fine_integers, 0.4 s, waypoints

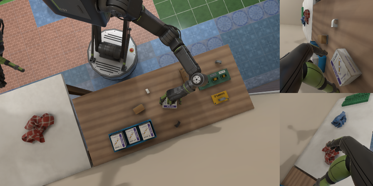R 470 -137 327, 52 69 -50, 74 -66 -13, 96, tips 15 -12 123, 21 106 124, 4 106 125, -13 107 122, -28 104 102. L 371 591 65, 62 15 -77, -24 97 0, 93, tips 15 7 125, 23 -99 126, 6 -104 125, -10 -40 66, -21 -39 59. Base. Camera 430 421 974, -7 -2 -100, -27 96 0
47010,-13694,32663,-21758,-8833,-11631,9600,1494,-1204,12306,2112,10566,12424,394,10634,12532,-1255,10669,12162,-2816,10436,10223,37083,59125,6534,-2977,24399,1065,9347,1527,681,12466,2344,-9943,12629,605,-10388,12544,-984,-4032,6551,-2116,-3903,5913,0,0,0

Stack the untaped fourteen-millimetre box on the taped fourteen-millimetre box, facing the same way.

47044,-13762,32639,-21749,-8827,-11641,9600,1492,-1200,12307,2113,10562,12425,393,10631,12533,-1256,10666,12164,-2816,10434,10224,37109,59179,2735,-2989,24385,1072,8494,1527,381,12466,2344,-9944,12529,603,-9712,12543,-984,-4032,6651,-2071,-3923,5946,-1,-27,0
